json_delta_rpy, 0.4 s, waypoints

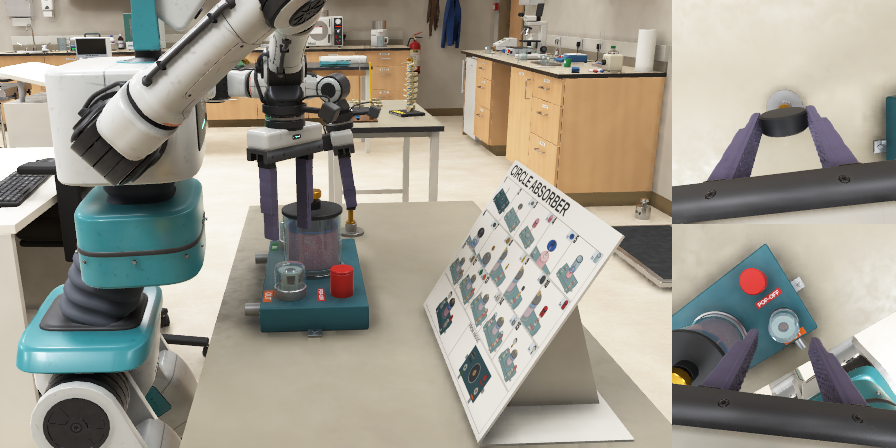R 279 -69 169, 0 0 -100, -74 -68 0, 67. L 454 401 87, 13 -1 -99, -8 -100 0, 57. Base. Camera 214 -1178 506, 12 95 -29, 99 -13 -1

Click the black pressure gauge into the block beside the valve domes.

{"left": {"position": {"x": -0.3, "y": -1.0, "z": 13.2}, "grip": 0.36}, "base": {"forward": -0.1, "left": 0.0, "turn_left": 0.0}}
